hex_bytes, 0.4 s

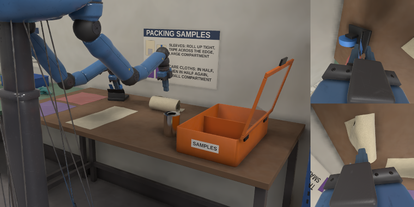R 68 421 1843, 12 98 17, -54 21 -81, 0. L -249 443 2038, 12 84 53, -19 54 -82, 23. Base. Camera 560, 0 27 96, 100 0 0

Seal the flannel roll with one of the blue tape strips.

800800800800800800FFF800800806800800800FF2800800800
